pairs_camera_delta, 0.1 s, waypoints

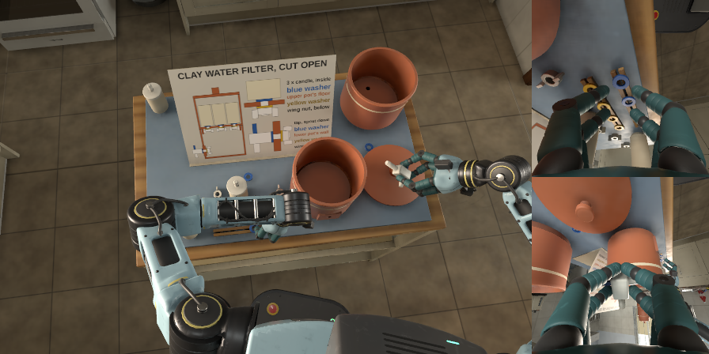R 345 -5 972, -65 1 76, -36 87 -32, 0, tips 19 -5 130, 19 8 130, -19 18 131, -19 -18 131. L 0 125 1083, -30 24 92, -21 93 -31, 28, tips 18 22 131, 19 -22 131, -19 -22 131, -19 22 131. Base. Camera 1941, 0 -32 -95

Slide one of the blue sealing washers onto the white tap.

R: position x=+0 y=+0 z=+0 rotation rx=+0.1 ry=+0.1 rz=+0.0 thumb thumb_x=+0 thumb_y=+1 thumb_z=-1 index index_x=+0 index_y=-2 index_z=-1 middle middle_x=+0 middle_y=-6 middle_z=-2 ring ring_x=+0 ring_y=+5 ring_z=-1 | L: position x=+1 y=+5 z=+12 rotation rx=+0.1 ry=+0.4 rz=-0.1 index index_x=+0 index_y=-2 index_z=+0 middle middle_x=+0 middle_y=+0 middle_z=+0 ring ring_x=+0 ring_y=+0 ring_z=+0 | base forward=+0 left=+0 turn_left=+0.0
